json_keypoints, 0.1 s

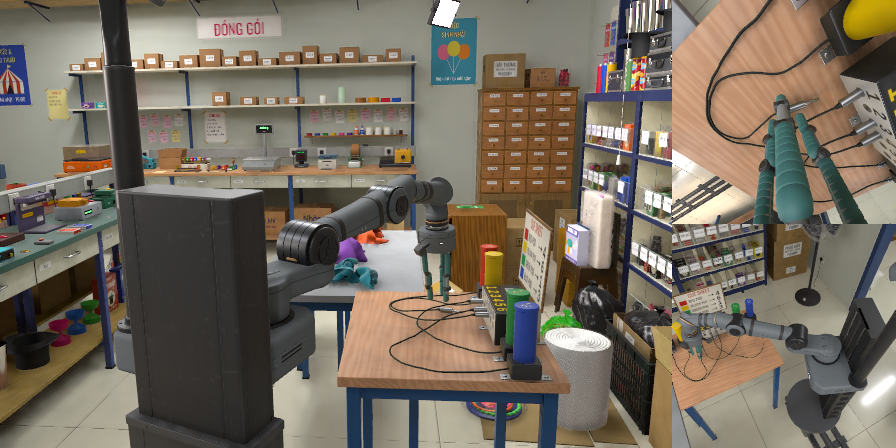R 751 -148 52, 9 -2 -100, 46 -88 6, 38. Base. Camera -798 -632 591, 87 46 -20, 46 -89 -2
{"arm": {"points": [739.5, -145.7, 171.1, 737.1, -122.7, 49.8, 764.0, -174.0, 53.4]}, "base": [0.0, 0.0, 0.000]}

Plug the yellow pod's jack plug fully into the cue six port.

{"arm": {"points": [732.5, -152.0, 156.2, 729.6, -128.1, 35.1, 756.3, -179.4, 38.2]}, "base": [0.1, -0.1, 0.000]}
